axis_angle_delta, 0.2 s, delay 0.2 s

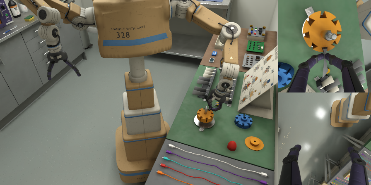R 272 -385 1167, 0 0 -100, 0 100 0, 126, tips 0 -74 146, 0 74 147. L 324 397 852, -20 -12 -97, -78 -58 23, 0, tips 0 7 145, 0 -7 146. Base. Camera 1265 -62 1809, -77 4 -63, 11 99 -8

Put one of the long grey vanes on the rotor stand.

right position: 0.0 0.0 0.0
left position: 0.0 0.0 -0.8; rotation: 0.14 -0.97 0.18 0.1; thumb: 0.0 -2.2 -1.3; index: 0.0 3.3 -2.2
base: 0.0 0.0 0.0
